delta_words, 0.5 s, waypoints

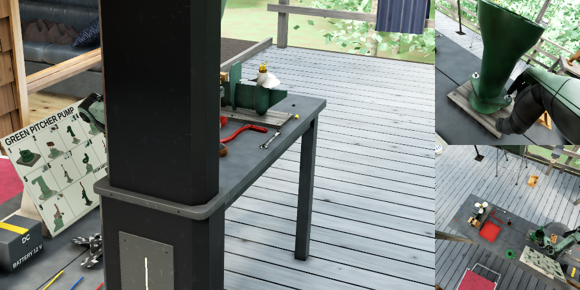R -204 886 1909, 6 97 24, 96 1 -27, 46, tips 18 11 147, 19 100 148, 8 52 89, -13 48 80. Base. Camera 1761, 0 38 92, 100 -1 0

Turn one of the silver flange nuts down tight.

R left 16 down 1 away 8 tipaway 0 open 1t501500500i500501500m500500500r500500500 B500500500
